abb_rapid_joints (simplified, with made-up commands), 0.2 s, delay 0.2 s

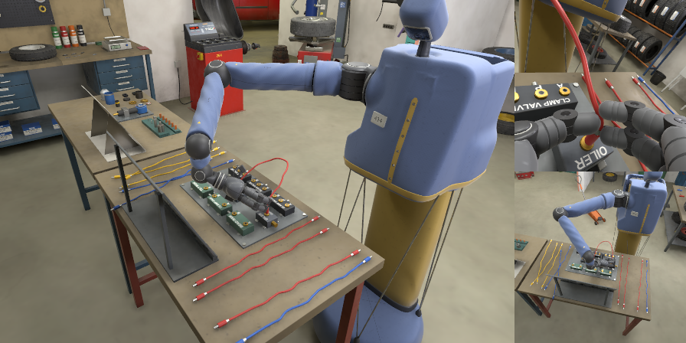R joints 90 53 -109 105 -60 60 81, 548 -177 87, -64 64 -41, 54 76 35, 0, tips 0 -11 158, 15 8 160, -15 11 160. Torso joints 692. Base. Camera 1208 610 830, -52 -68 -51, -80 61 1
MoveAbsJ [90.2,53.1,-108.8,105.5,-59.9,59.8,80.8], v10, fine, tool0;
g_MoveTo 0.0;
Set_thumb [0.0,-11.4,158.4];
Set_index [15.2,7.6,160.3];
Set_middle [-15.2,10.7,160.2];
Set_torso [691.5];
Set_base [0.0,0.0,0.0];

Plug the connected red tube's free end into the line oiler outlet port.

MoveAbsJ [89.5,52.8,-109.3,104.8,-59.8,59.5,80.1], v30, fine, tool0;
Set_thumb [0.0,-6.4,156.3];
Set_index [15.2,0.6,158.1];
Set_middle [-15.2,6.0,158.1];
Set_torso [690.6];
